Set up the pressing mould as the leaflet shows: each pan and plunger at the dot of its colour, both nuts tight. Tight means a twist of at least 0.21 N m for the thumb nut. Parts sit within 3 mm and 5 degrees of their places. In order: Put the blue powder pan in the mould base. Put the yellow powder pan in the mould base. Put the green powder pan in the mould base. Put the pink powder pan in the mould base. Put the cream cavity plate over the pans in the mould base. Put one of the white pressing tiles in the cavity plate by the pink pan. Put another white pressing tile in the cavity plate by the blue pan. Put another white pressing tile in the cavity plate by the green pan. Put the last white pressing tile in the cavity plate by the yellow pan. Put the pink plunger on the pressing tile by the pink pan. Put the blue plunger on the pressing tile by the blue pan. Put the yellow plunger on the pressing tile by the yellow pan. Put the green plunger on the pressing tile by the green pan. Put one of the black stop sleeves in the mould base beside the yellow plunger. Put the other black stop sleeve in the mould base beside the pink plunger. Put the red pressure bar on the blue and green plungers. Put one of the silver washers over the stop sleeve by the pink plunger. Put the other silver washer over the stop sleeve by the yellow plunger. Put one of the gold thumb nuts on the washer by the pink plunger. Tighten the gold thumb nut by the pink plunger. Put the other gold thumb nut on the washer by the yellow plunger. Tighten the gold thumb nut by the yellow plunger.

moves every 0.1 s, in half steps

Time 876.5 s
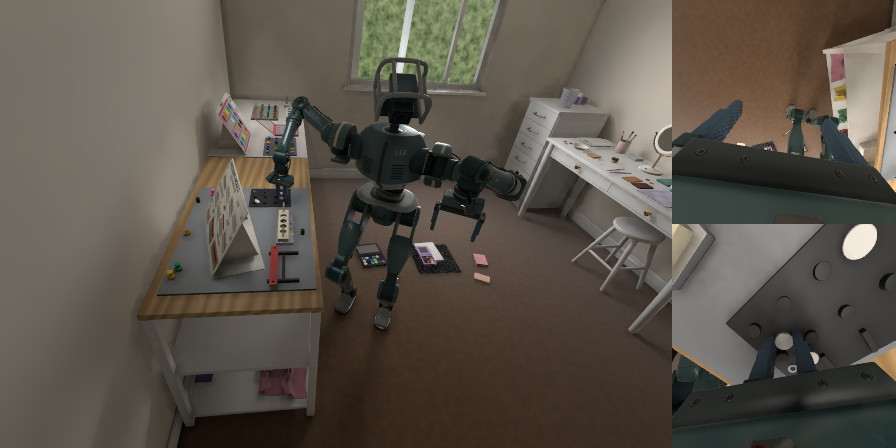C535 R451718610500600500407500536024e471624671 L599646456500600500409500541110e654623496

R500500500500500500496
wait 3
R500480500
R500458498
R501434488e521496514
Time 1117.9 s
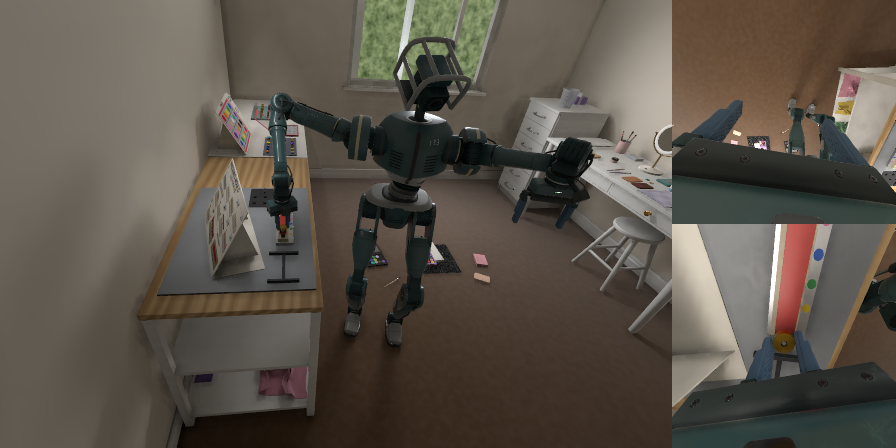C535 R463702528501600500589499545029e457598585 L651626445500600500401500515110e694603498

R500500500500456500515
R500500500500410500509
R500500500500394500500
R500500500500394500500
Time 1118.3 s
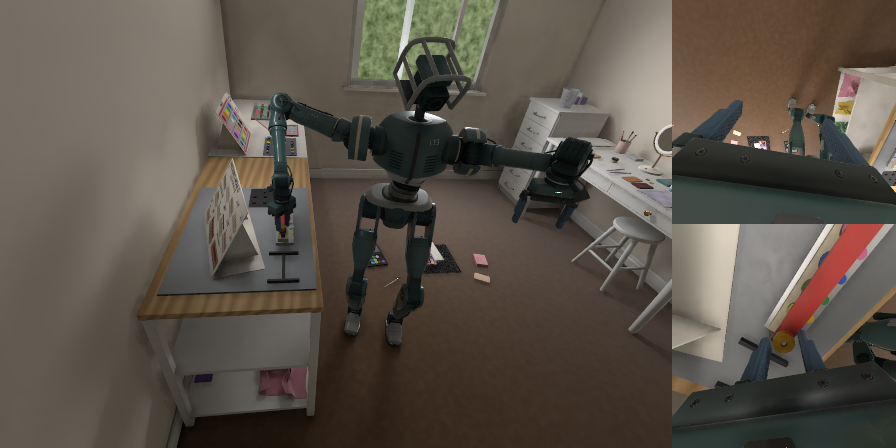C535 R463702528501600500561500579038e457598585 L651626445500600500401500515110e694603498

R500500500500394500500
R500500500500394500500
R500500500500394500500
R500500500500394500500
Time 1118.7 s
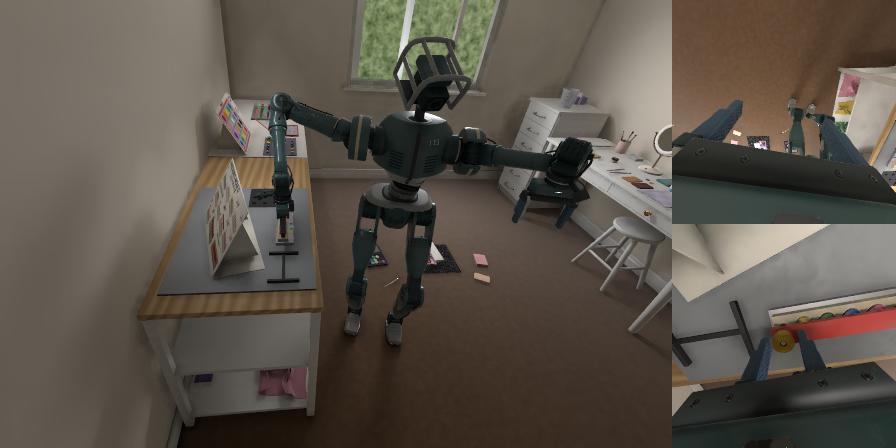C535 R463702528501600500474500597038e457598585 L651626445500600500401500515110e694603498

R500500500500394500500
R500500500500394500500
R500500500500394500500
R500500500502394500500
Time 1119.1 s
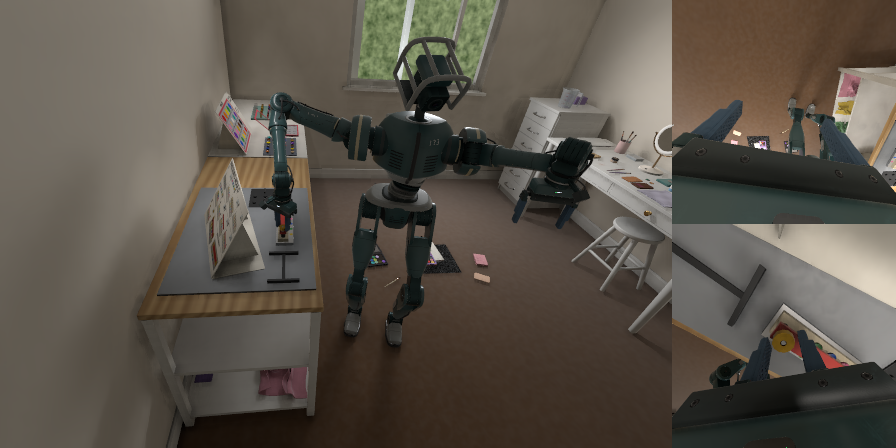C535 R463702528500600500412500548038e457598585 L651626445500600500401500515110e694603498

R500500500502394500500e498506504
R500500500500394498500
R500500500500394498500
R498500500500394500500
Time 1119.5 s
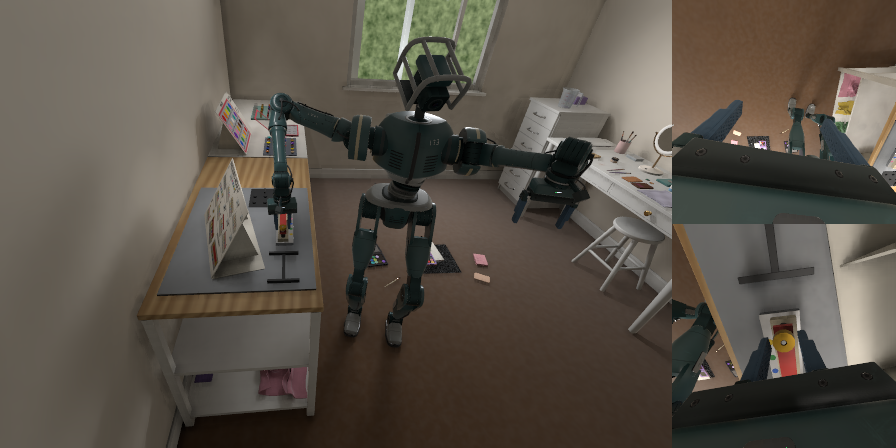C535 R463702528501600500405501470038e456598585 L651626445500600500401500515110e694603498

R500500500500394500500
R500500500500394500500
R500500500500394500500
R500500500500394500500
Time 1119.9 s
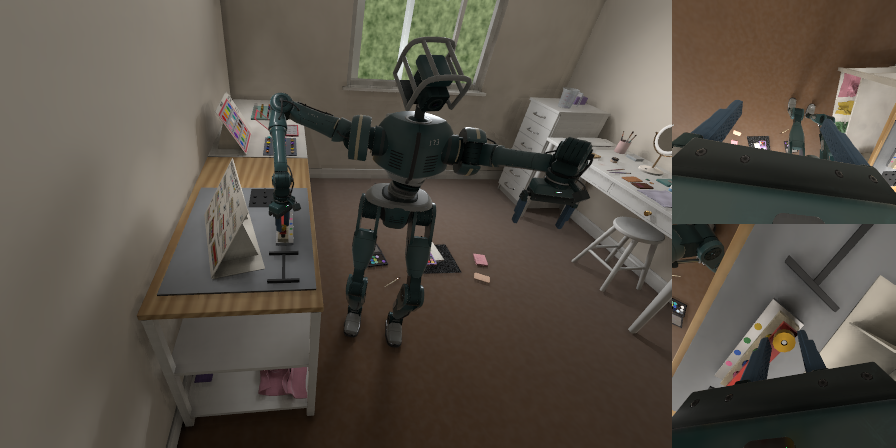C535 R463702528500600500448500414038e457598585 L651626445500600500401500515110e694603498

R500500500500396498500
R500500500502394498500
R500500500500394500500
R500500500500394500500
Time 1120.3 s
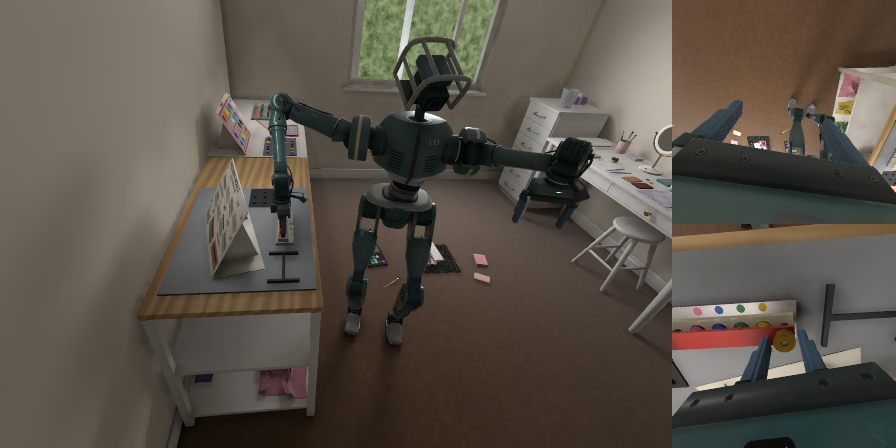C535 R463702528501600500526500403038e457598585 L651626445500600500401500515110e694603498

R500500500500394500500
R500500500500394500500
R500500500500394500500
R500500500502410500462
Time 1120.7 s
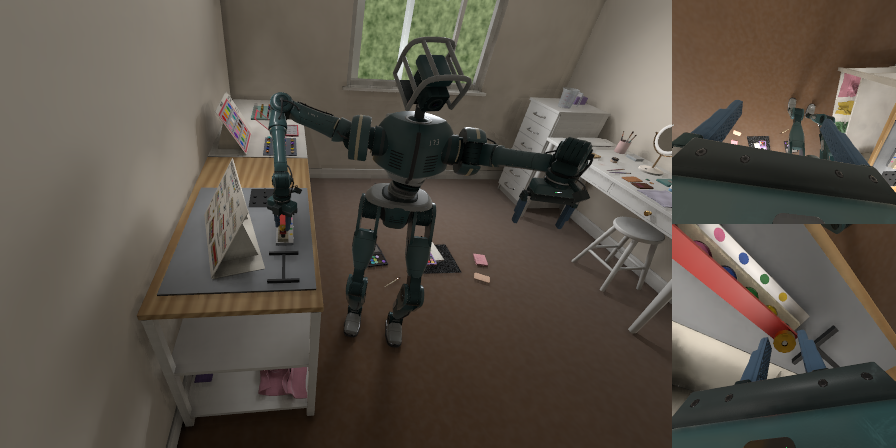C535 R463702528501600500593499462038e457598585 L651626445500600500401500515110e694603498

R500500500502484500500
R500500500500564500500
R498500500500600500500
R498500500500606500500
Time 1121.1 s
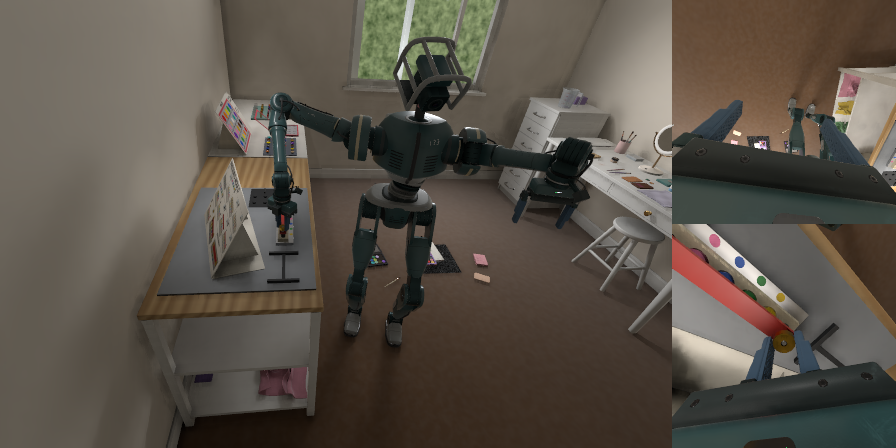C535 R463702528501600500580499439029e457598584 L651626445500600500401500515110e694603498

R498500500500608502500
R498500500500608502500e500504502
R498500500500606502500
R498500500500606502500
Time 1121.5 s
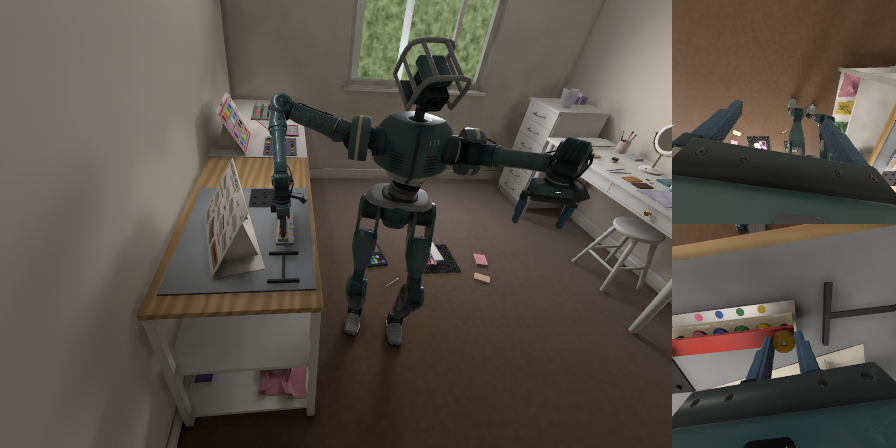C535 R463702528501600500510500401029e457598585 L651626445500600500401500515110e694603498

R498500500500606502500
R498500500500606502500
R498500502500606502500
R498500502500606502500
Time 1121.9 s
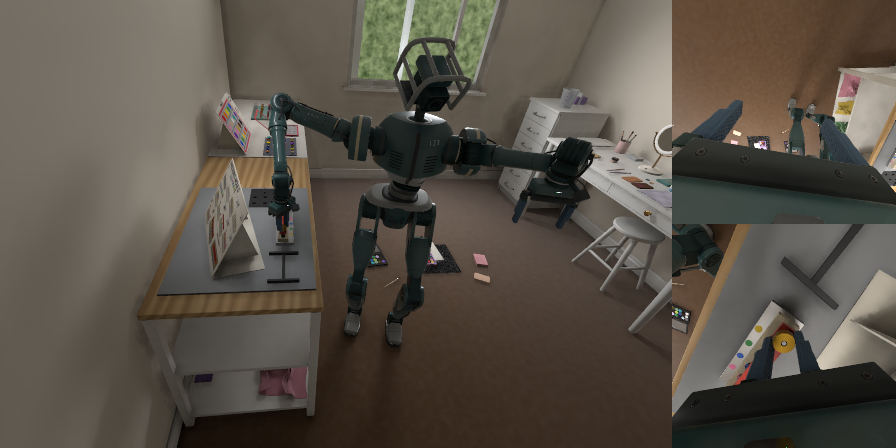C535 R463702528501600500435500424029e457598585 L651626445500600500401500515110e694603498

R498500502500608502500
R498500502500606502500
R498500502502606502500
R498500502502606502500
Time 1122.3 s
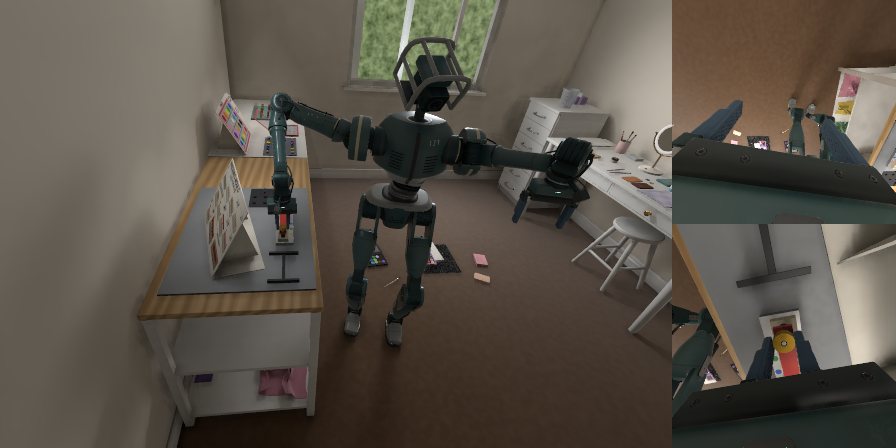C535 R463702528501600500400501496029e457598585 L651626445500600500401500515110e694603498

R498500502500606502500
R498500502500606502500
R500500502500606502500
R500500502500606502500
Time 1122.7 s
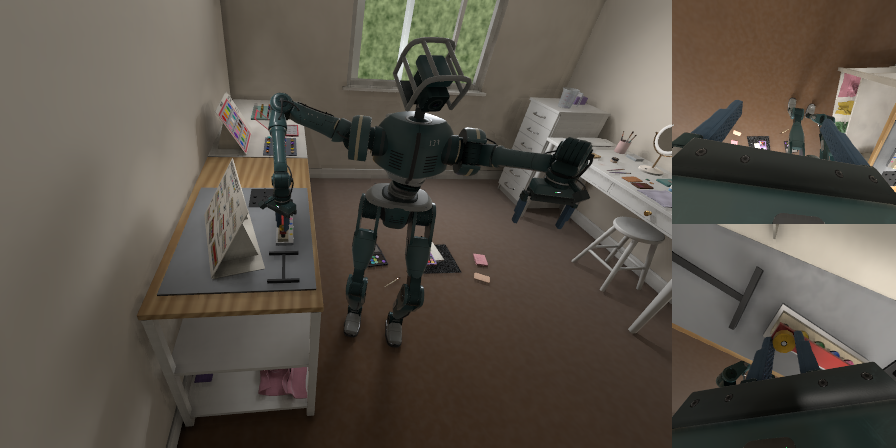C535 R463702528501600500428501570029e457598585 L651626445500600500401500515110e694603498

R500500502502606500500
R500500502502606500500
R500500502502606502500
R500500502502606502500
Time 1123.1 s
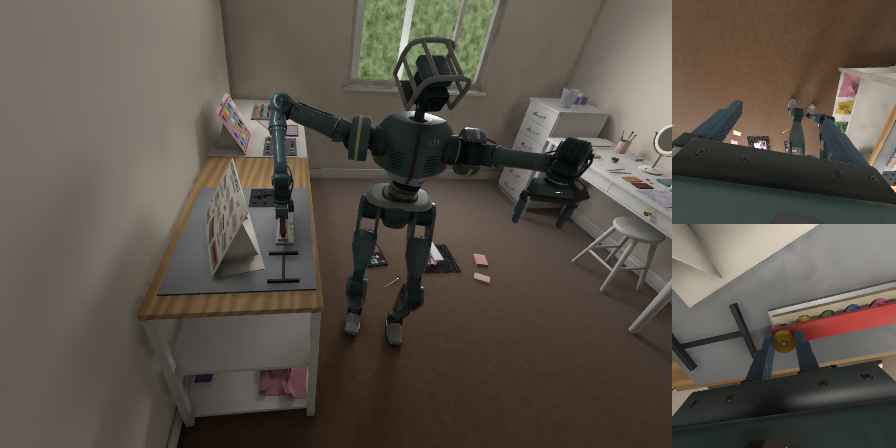C535 R463702528501600500500500600029e457598585 L651626445500600500401500515110e694603498

R500500502500608500500
R500500500500606500500e498508504
R500500500500606500500
R500500500500598500500
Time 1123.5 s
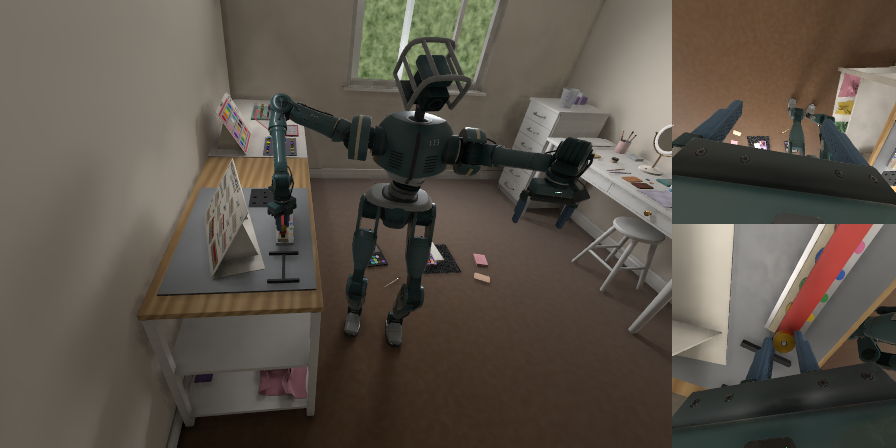C535 R463702528501600500574500568029e456599585 L651626445500600500401500515110e694603498

R500500500500560500500
R500500500500520500500
hold
hold
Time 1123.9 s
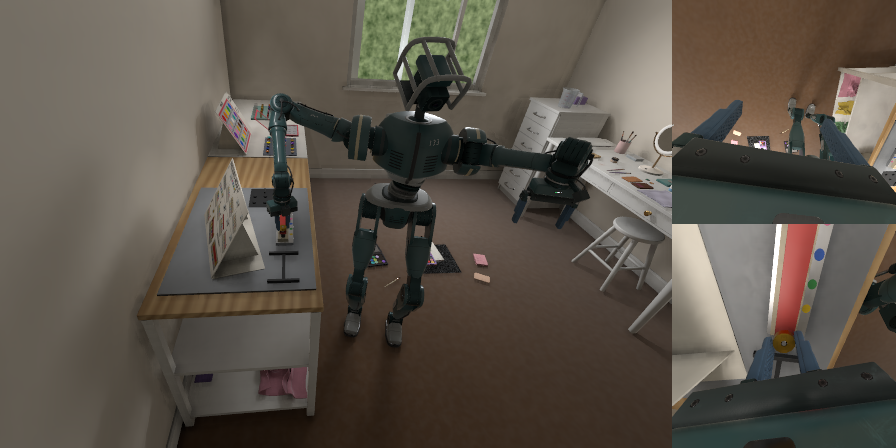C535 R463702528501600500589499546029e456599585 L651626445500600500401500515110e694603498

R500500500500456500515
R500500500500410500509
R500500500500394500500
R500500500500394500500
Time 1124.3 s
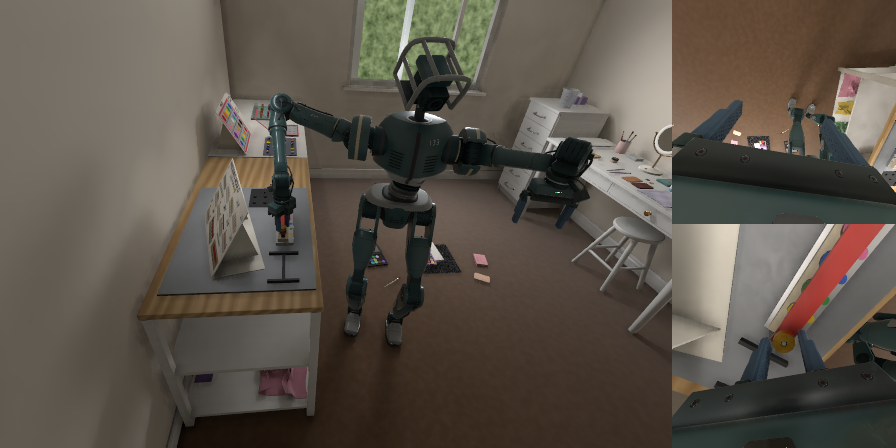C535 R463702528501600500553500585038e456599585 L651626445500600500401500515110e694603498

R500500500500394500500
R500500500500394500500
R500500500500394500500
R500500500500394500500
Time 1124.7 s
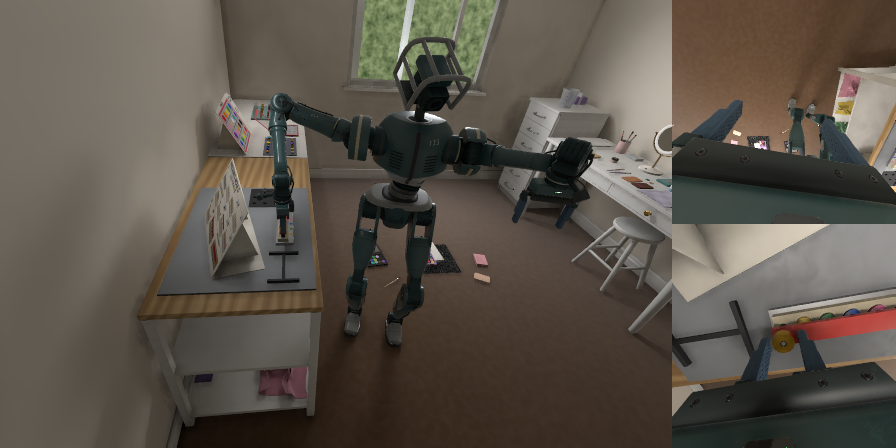C535 R463702528501600500475500597038e456599585 L651626445500600500401500515110e694603498

R500500500500394500500
R500500500500394500500
R500500500500394500500
R500500498500392500500
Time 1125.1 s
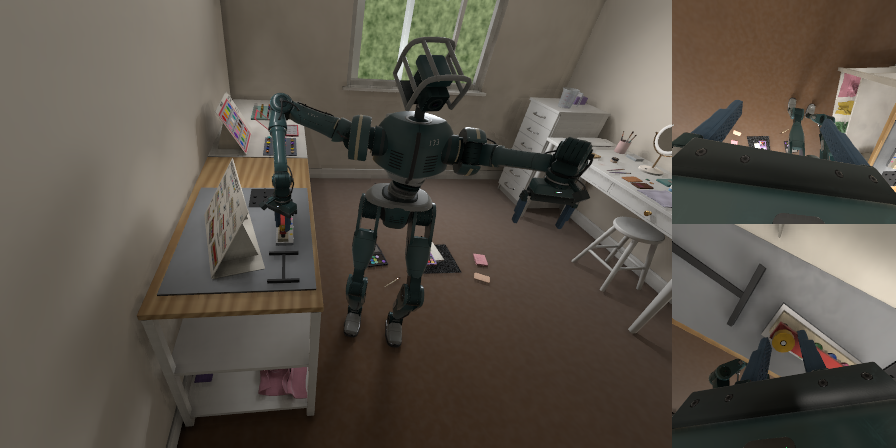C535 R463703528500600500412500548038e456598585 L651626445500600500401500515110e694603498

R500500498500394500500
R498500500502394500500
R498500502502394500500
R500500500500396498500
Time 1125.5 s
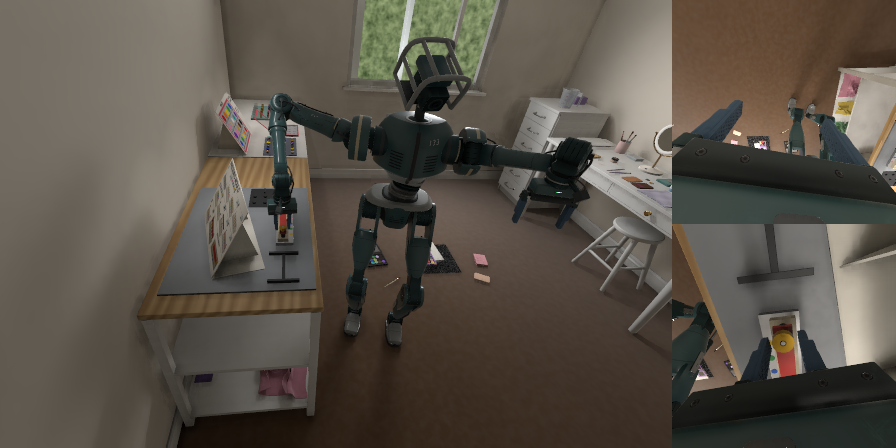C535 R462702528500600500405500469038e456598584 L651626445500600500401500515110e694603498

R502500500500394498500
R500500500500394500500
R500500500500394500500
R500500500500392500500
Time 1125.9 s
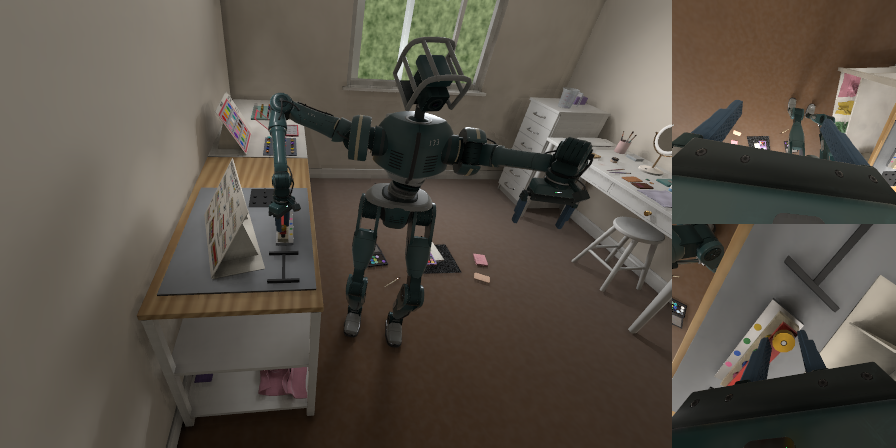C535 R463702528500600500457500410038e457598584 L651626445500600500401500515110e694603498

R500500500500394500500
R500500500502396500500e498506504
R500500500502394498500
R500500500500394498500
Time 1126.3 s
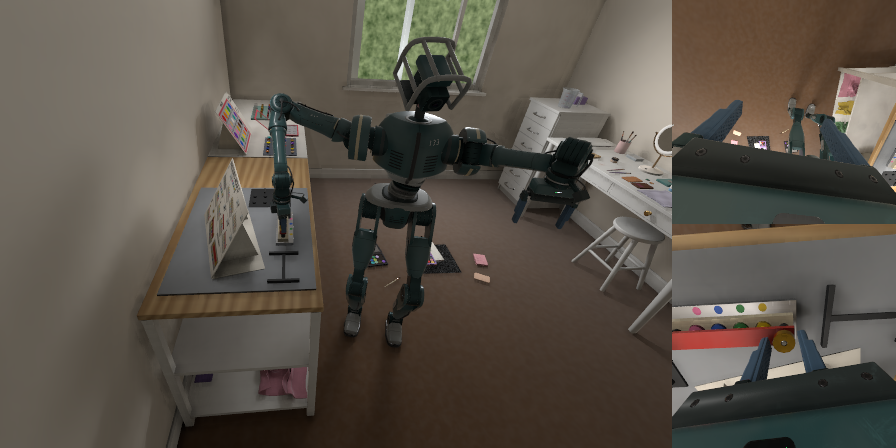C535 R463702528501600500536500407038e456599585 L651626445500600500401500515110e694603498

R500500500500394500500
R500500500500394500500
R500500500500394500500
R500500500500410500462
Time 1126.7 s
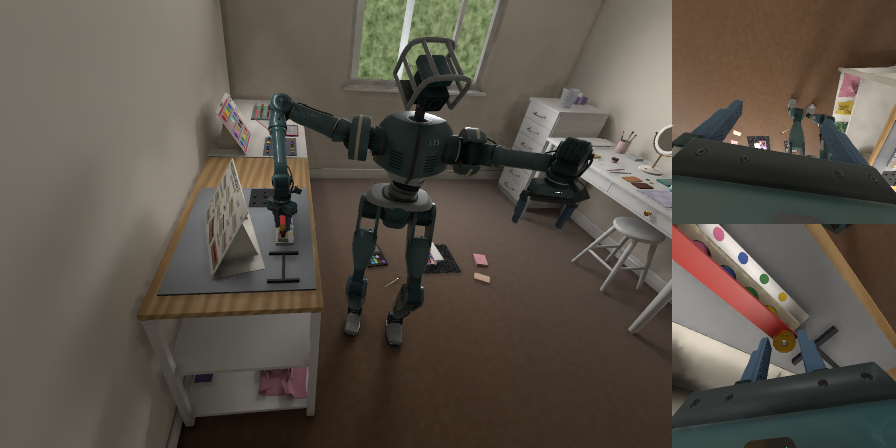C535 R463703528501600500593500462038e456598585 L651626445500600500401500515110e694603498

R500500500500484500500
R500500500500564500500
R498500500500600500500
R498500500500606500500
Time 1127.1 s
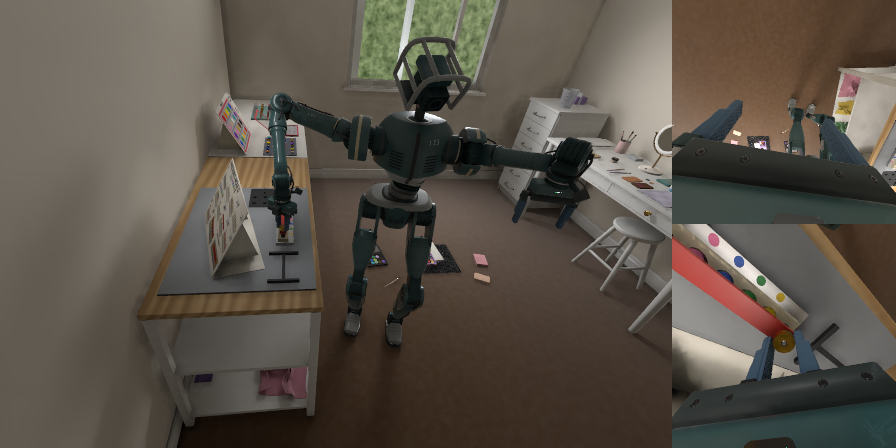C535 R463703528501600500579499439029e456598585 L651626445500600500401500515110e694603498

R498500500500606500500
R498500500500606500500
R498500500500606502500
R498500500500606502500
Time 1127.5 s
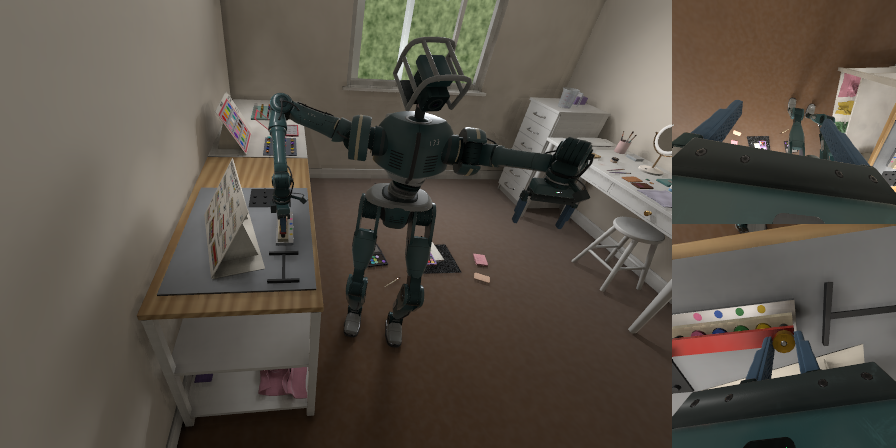C535 R463703528501600500511500401029e456598585 L651626445500600500401500515110e694603498

R498500500500606500500
R498500500500608500500
R498500500500608502500
R498500502500606502500
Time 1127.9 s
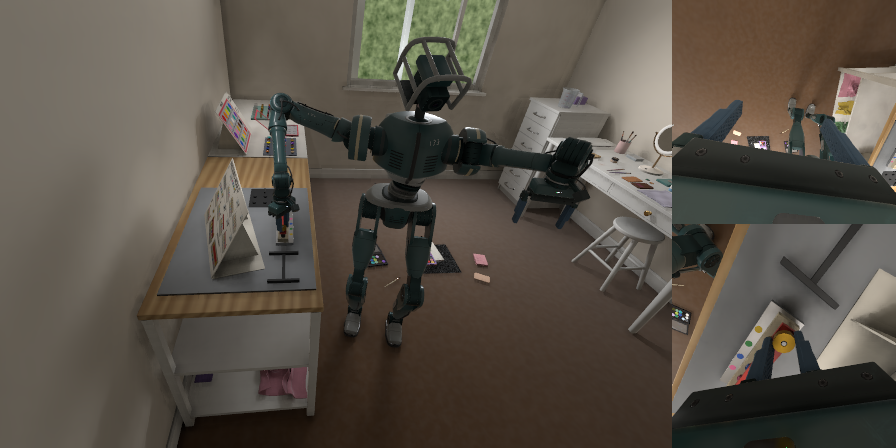C535 R463703528501600500434500425029e456598585 L651626445500600500401500515110e694603498

R498500502500604500500
R498500502500606500500
R498500502500608502500
R498500502502606502500
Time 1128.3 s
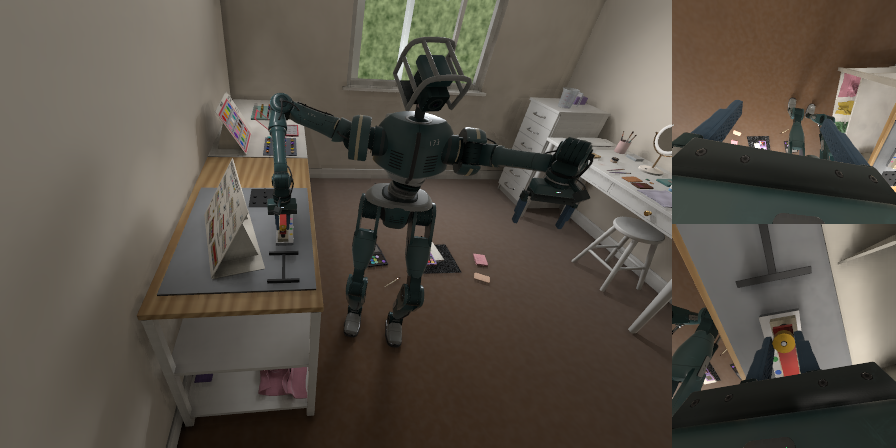C535 R463703528501600500400501495029e456598585 L651626445500600500401500515110e694603498

R498500502502606502500
R498500502500606502500
R498500502500606502500
R500500502500606502500
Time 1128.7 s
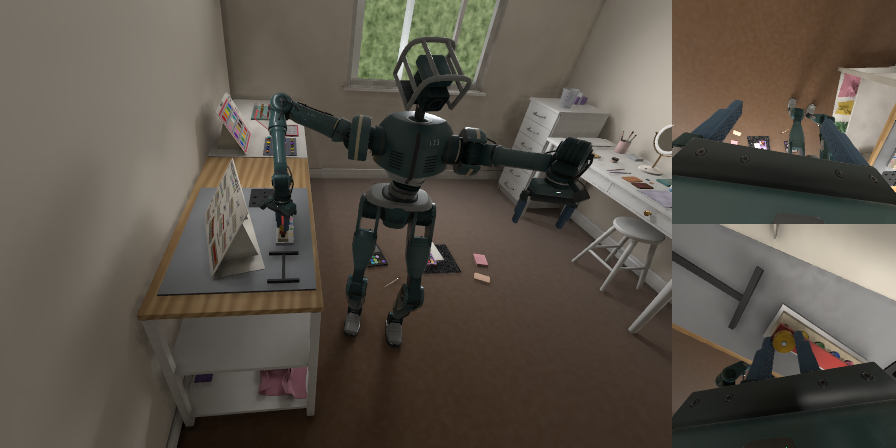C535 R463703528501600500428501569029e456598585 L651626445500600500401500515110e694603498

R500500502500606502500e500506502
R500500502502608500500
R500500502502606500500
R500500502502606500500
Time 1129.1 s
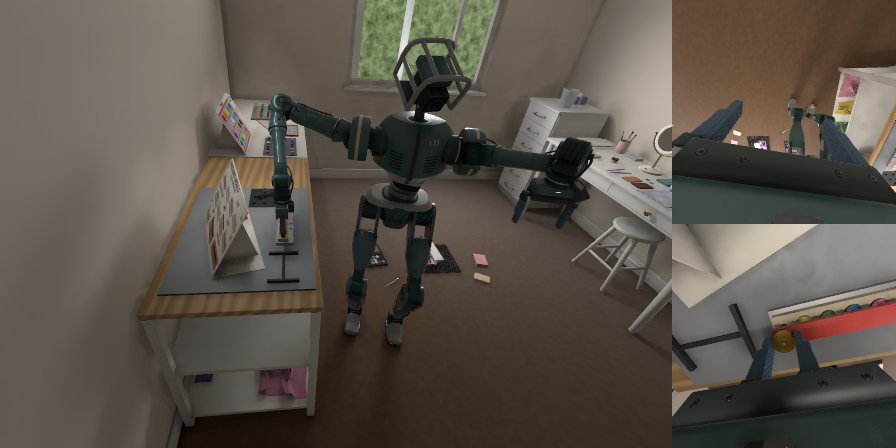C535 R463703528501600500501500600029e456599585 L651626445500600500401500515110e694603498

R500500500502606500500
R500500500502606500500
R500500500502606500500
R500500500502598500500
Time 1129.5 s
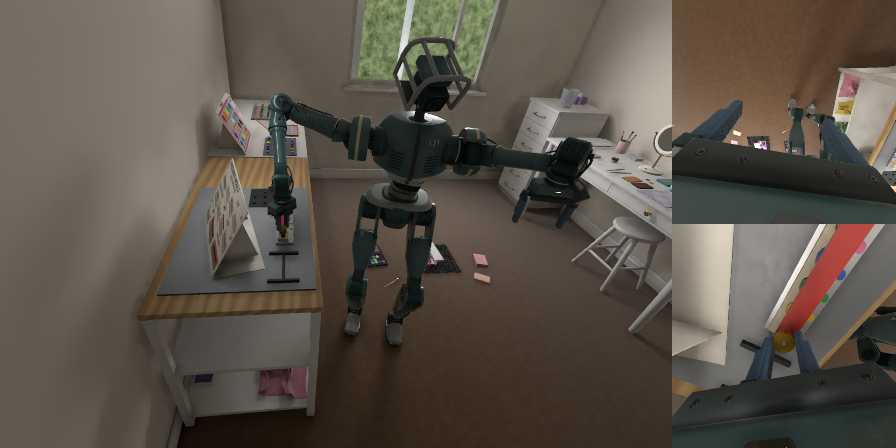C535 R463703528501600500573500568029e456599585 L651626445500600500401500515110e694603498

R500500500500562500500
R500500500500522500500
hold
hold
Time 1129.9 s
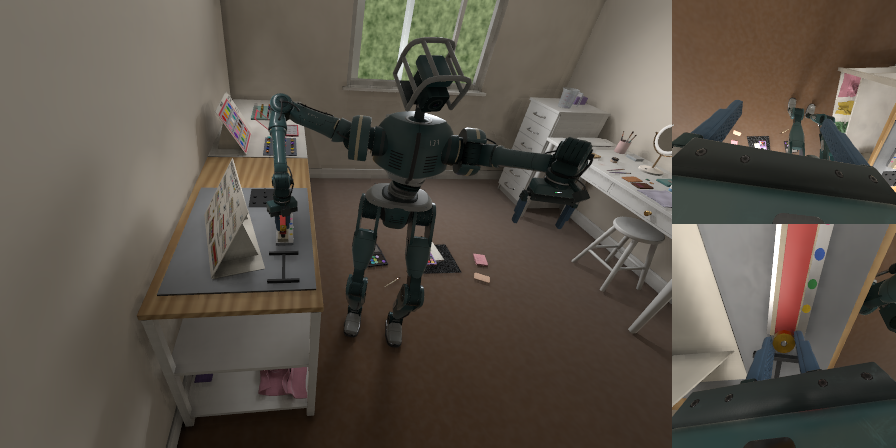C535 R463703528501600500589499546029e456599585 L651626445500600500401500515110e694603498

R500500500500454500514
R500500500500410500509
R500500500500394500500
R500500500500394500500
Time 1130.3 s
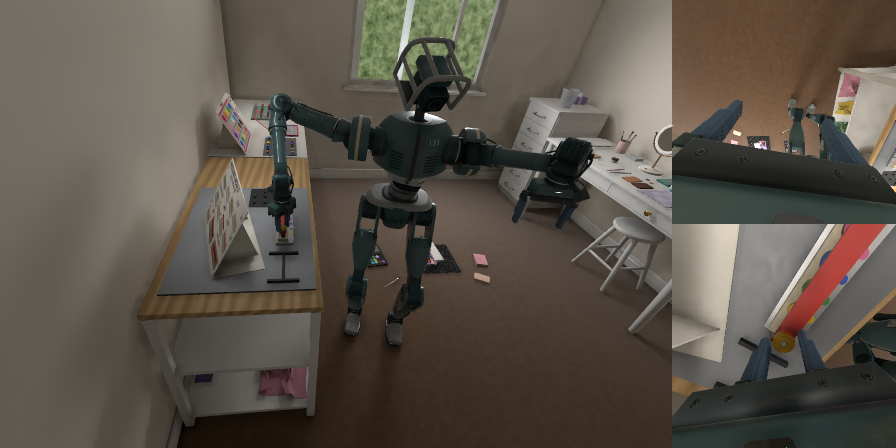C535 R463703528501600500552500585038e456599585 L651626445500600500401500515110e694603498

R500500500500394500500
R500500500500394500500
R500500500500394500500
R500500500500394500500
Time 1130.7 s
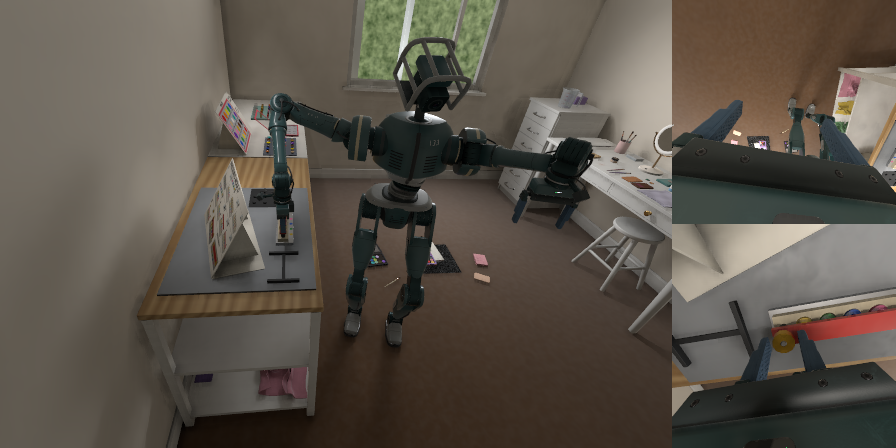C535 R463703528501600500474500597038e457598585 L651626445500600500401500515110e694603498

R500500500500394500500
R500500500500394500500
R500500500502394500500
R500500500502394500500
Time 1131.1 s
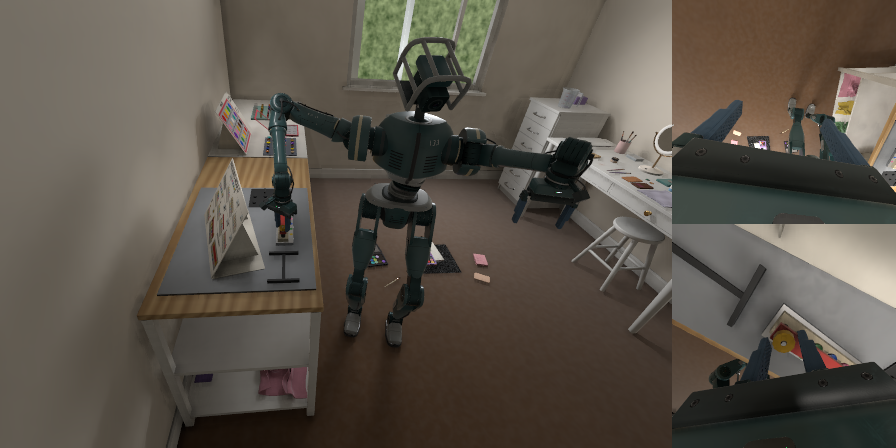C535 R463703528500600500412500548038e456598584 L651626445500600500401500515110e694603498

R500500500500392498500
R500500500500394498500e499504508
R498500500500396500500
R500500500500394500500
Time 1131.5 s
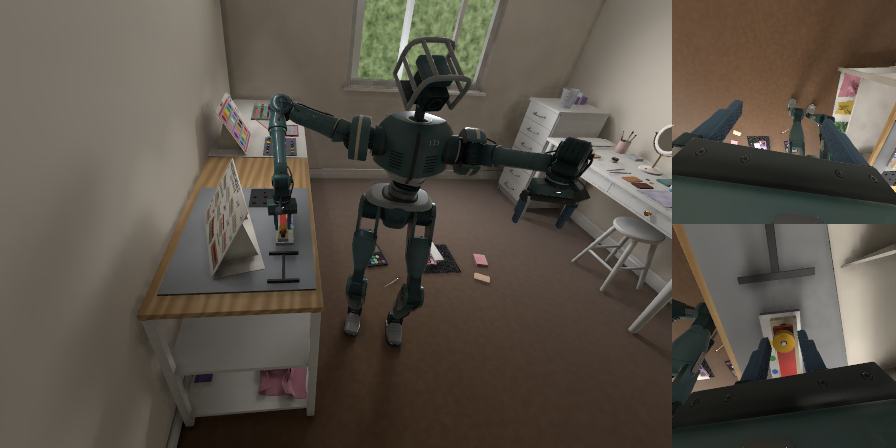C535 R463703528501600500405501469038e456599585 L651626445500600500401500515110e694603498

R500500500500392500500
R500500500500394500500
R500500500500394498500
R500500500500396498500
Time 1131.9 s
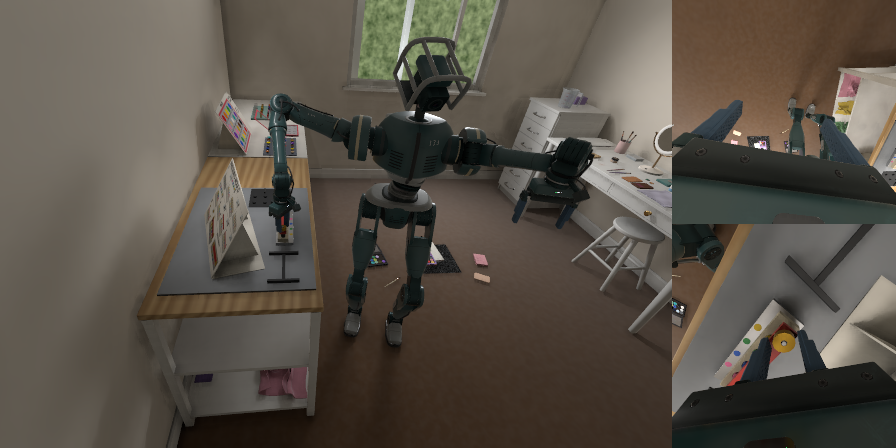C535 R463703528501600500457500410038e456599585 L651626445500600500401500515110e694603498

R500500500500394500500
R500500500500392500500
R500500500500394500500
R500500500500396500500
